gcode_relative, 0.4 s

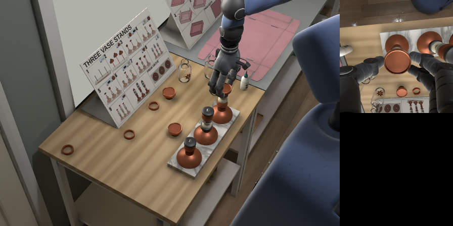R 609 -313 180, -1 0 -100, -15 99 0, 47, tips 0 -35 177, 15 35 178, -15 34 178. Base. Camera -179 660 1399, 50 -45 -74, -66 -75 1

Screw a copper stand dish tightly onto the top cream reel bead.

G91 G1 X-1.6 Y0.2 Z-0.2 A-0.2 B-0.3 C-41.7 S32.5
M100 (middle) 0.0 -1.4 -0.6
